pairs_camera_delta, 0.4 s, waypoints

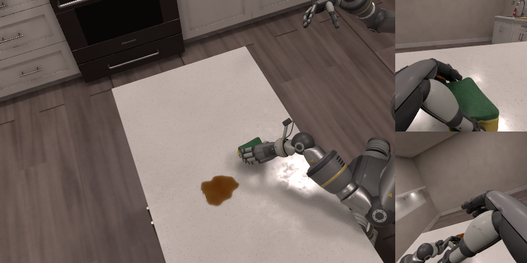R 413 -357 1484, -3 95 -31, -99 -8 -14, 81, tips 13 -10 103, 18 89 104, 3 90 105, -11 90 102, -24 88 86. L 192 60 1569, -29 3 96, 91 -30 29, 78, tips 13 8 104, 17 -82 105, 4 -84 105, -11 -80 102, -24 -79 90. Camera 1361, -10 -61 -79

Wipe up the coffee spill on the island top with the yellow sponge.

R: position x=+0 y=+0 z=+0 | L: position x=-94 y=+22 z=+3 rotation rx=+1.1 ry=-1.8 rz=-1.5 grip=-15 thumb thumb_x=+0 thumb_y=-5 thumb_z=+1 index index_x=+0 index_y=+1 index_z=+0 middle middle_x=+0 middle_y=+0 middle_z=+0 ring ring_x=+0 ring_y=+3 ring_z=+0 little little_x=+0 little_y=+0 little_z=+1
